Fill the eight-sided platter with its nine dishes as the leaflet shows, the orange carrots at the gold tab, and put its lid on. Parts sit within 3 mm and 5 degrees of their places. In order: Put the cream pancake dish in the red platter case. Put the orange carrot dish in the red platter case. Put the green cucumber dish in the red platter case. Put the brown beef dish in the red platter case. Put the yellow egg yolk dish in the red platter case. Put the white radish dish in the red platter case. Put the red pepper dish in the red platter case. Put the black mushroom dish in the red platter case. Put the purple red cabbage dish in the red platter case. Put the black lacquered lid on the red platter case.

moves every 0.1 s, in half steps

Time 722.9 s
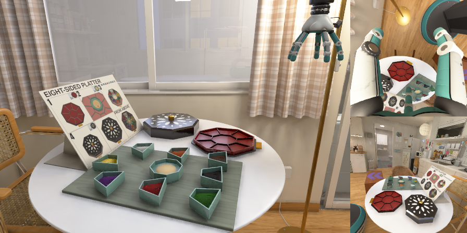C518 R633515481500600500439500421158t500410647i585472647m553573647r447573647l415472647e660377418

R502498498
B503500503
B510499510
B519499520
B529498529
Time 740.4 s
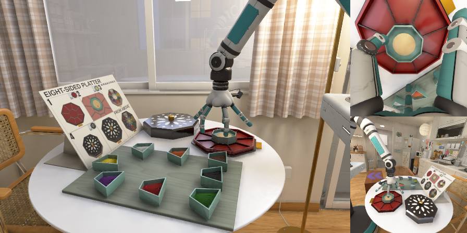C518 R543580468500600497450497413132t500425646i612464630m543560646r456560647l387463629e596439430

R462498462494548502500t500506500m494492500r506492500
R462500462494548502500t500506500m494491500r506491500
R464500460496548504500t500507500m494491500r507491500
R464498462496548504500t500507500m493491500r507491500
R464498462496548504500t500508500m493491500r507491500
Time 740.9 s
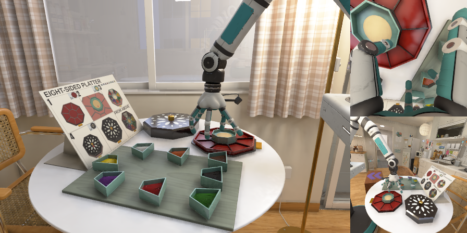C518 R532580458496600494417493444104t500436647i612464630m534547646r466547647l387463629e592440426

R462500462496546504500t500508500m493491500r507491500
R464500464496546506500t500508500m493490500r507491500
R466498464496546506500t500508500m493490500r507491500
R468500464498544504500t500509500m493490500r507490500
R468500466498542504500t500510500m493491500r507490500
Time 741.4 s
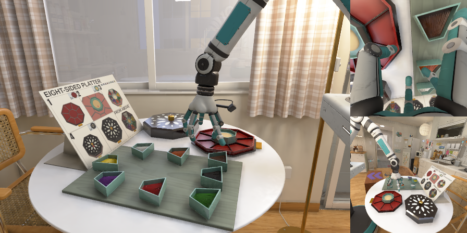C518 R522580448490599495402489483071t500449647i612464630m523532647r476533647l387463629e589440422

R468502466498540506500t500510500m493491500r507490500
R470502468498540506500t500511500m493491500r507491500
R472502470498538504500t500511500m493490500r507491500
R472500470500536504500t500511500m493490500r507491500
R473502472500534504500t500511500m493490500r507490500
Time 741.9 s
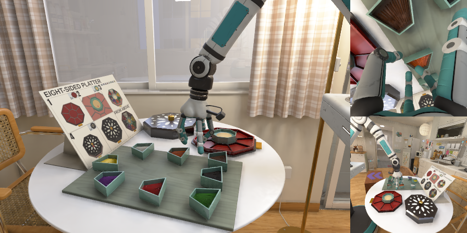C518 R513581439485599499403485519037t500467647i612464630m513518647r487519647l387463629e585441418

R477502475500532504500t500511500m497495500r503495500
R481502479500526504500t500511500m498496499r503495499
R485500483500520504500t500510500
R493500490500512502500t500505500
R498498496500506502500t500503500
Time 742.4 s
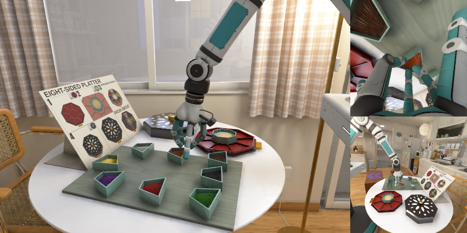C518 R509582435482598502409483537019t500481647i612464630m510513646r490513647l387463629e583442415

R500498500t500505497i500500499m497496498r503496498l501500501
Rt500502500i501500499m499500500r500500501l500500499
Rt500502499m499499499r501499499l501500500
Rt500506497i500500499m497496497r503496497l502501502
Rt500500501i504499496m501501501r499501501l498499498
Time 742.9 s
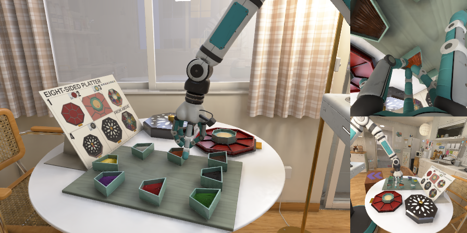C518 R509582435482598502409482538009t500487644i609465633m508510644r493510645l391465633e583442415

Ri504499496r498503502l497499497
Rt500497502i502499498l496499496
Ri502499498
R504498502
Ri504499496l497499498
hold
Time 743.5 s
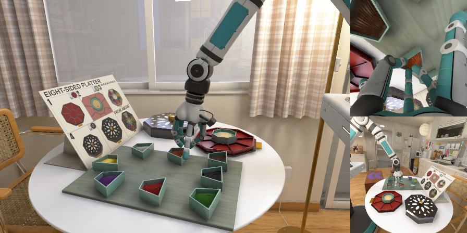C518 R509582435482598502409482538016t500484646i609465633m510513647r491513647l389464631e583442415

hold
R502504500i502499498l498499498
R502512498
R500524498
R502534498t500501500i504499496m499499500r501498500
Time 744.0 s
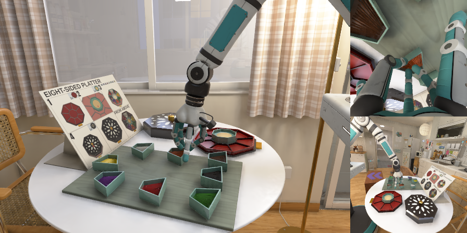C518 R509585434482598502409482538016t500484646i609465633m510513647r491513647l387463629e581443415

R502530500t500505500m497496500r503495500
R502516500
R502506500t500505500m497496500r504495499
Rt500505500m497496500r504495499
Rt500505500m496495500r503496501
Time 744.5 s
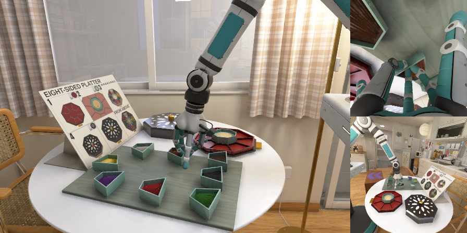C518 R509589434482598502409482538006t500490647i609465633m507509647r493509647l387463629e579446416

Rt500505500m495494502r501500499
Rt500506496i503499497m494493496r505494495l501501501
Rt500516487i501500499m488485485r512485487l505502504
Rt500526478i498500502m484479476r517478480l506502505
Rt500527477i495501504m483478476r517478479l506502505
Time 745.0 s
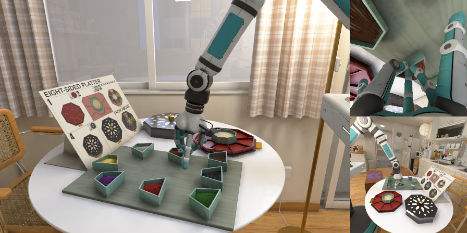C518 R509590434482598502409482538000t500494645i608465634m506506648r495507646l391465632e579446416

R502496502t500526479i495501504m483478479l506502505
R502490502t500525480i495502504r516478480l506502505
R504480500i496502503l506502504
R508458502i497501502m483479479r516477480l506502504
R514438507l507502504
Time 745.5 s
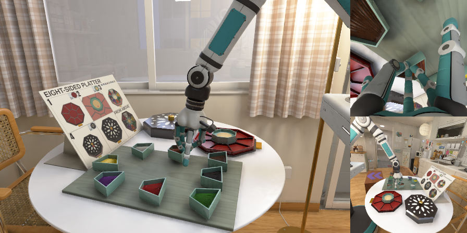C518 R509587434482598502409482538000t500494645i601467639m506506647r495507646l399468639e582443415

R533434516i497501502m483479480l507502504
R555444525i496501502l507502504
R578466536r516477479l506502503
R596486545500498500500i497501502l505501503
R605496550i496501502
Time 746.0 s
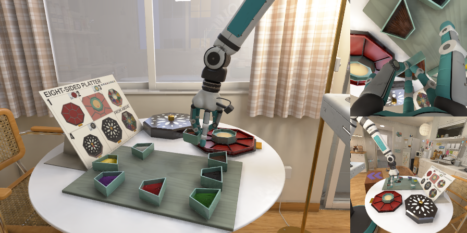C518 R523574441481598502409482537000t500494645i596469642m506507647r495507646l409470644e597434415

R609498550500498500500
R609500550
R609504550502498500500i498501501
R607508550502496500500i497501501r516476478
R607512548
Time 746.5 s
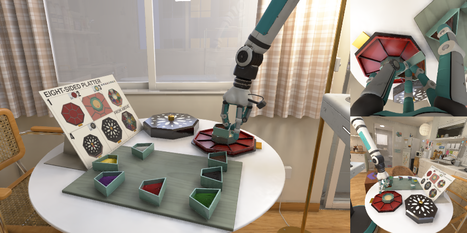C518 R554575456480598501408481535000t500494645i591470644m506507647r495507646l411471646e611429418

R605514548
R598516544502498500500
R578516534m484480481
R555514525
R531508514
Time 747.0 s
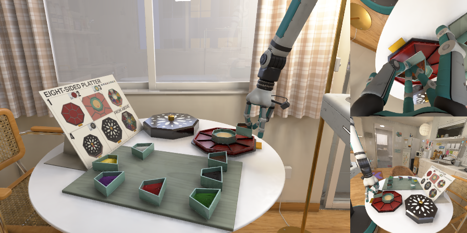C518 R576579466480598501408480533000t500494645i589471645m506507647r495507646l411471646e618429423

R514504507
hold
hold
hold
Rt501525480r517475477
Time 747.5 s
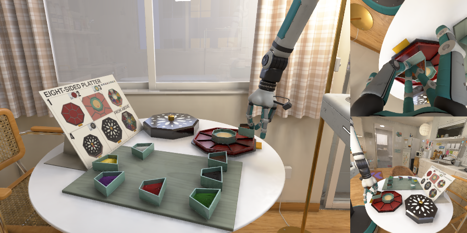C518 R578579467480598502408481533000t500494645i589471645m506507647r495507646l411471646e618429424

R500498500
hold
hold
R498510500500498502500
R498522500502498506500
R500528502t501525480m484481482
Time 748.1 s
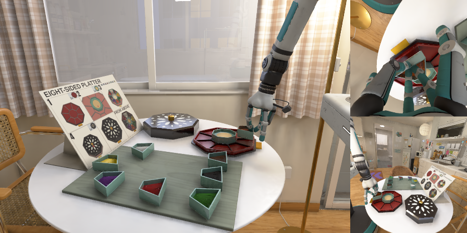C518 R577583467478598502408478533000t500494645i590471645m506507647r495507646l411471646e617430426

R502524500502500504500
R502522500
R502518500
R502512500t501525481r517474476
R502508500t501525481m485481483
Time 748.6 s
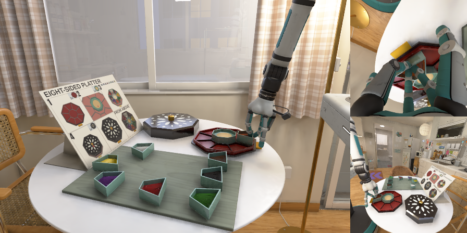C518 R578588467477597503408477532000t500494645i590471645m506507647r495507646l411471646e614433431

R502508500t501525481
R500508500t501525480
R500506500
Rt501525480r517474475
R502500498t501525480
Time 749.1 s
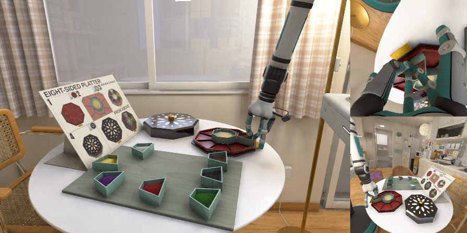C518 R578589467477597503408477532000t500494645i590471645m506507647r495507646l411471646e613434433

Rt501525480
Rt501525480
Rt501525480
Rt501519486m488486488r513479482
Rt500507496m496495497r505492495
R500498500t500499500m500501500r500501500
hold
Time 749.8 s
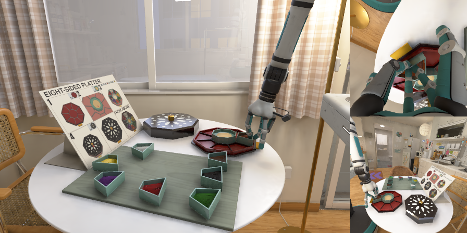C518 R578589467477597503408477532002t500493645i590471645m507508648r494508647l411471646e613434433

Rm500500499r500500499
Rt500500499m500500499r500500499
Rt500497499m501501499r499501499
Rt500492500i508498496m503505499r497504500l492498496
Rt500492501i515495491m502504499l487496492
Rt500495501i516495490l484495489
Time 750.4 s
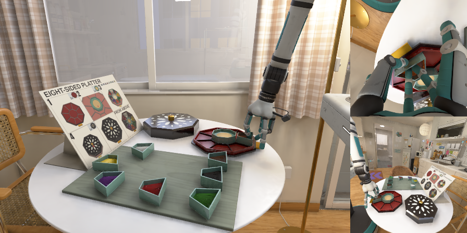C518 R577589467477597503408477532015t500484645i600468639m510512647r491512647l402468640e613434433

Rt500499501i514495490m500501500l485495489
R502492500t500500501i509497493l489497492
R502480498i505498495l493498495
R496464496i503499497
R491454489
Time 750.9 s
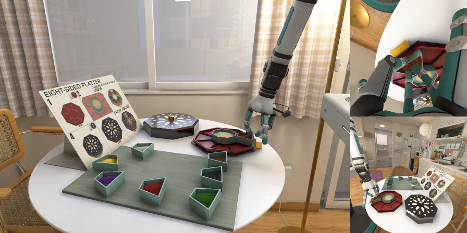C518 R577584466477597503408477532016t500484647i612464630m510513647r491513647l389464631e615432429

R475462475l498499498
R458478460500502498500
R437492440
R424498426500504498500
R420498419
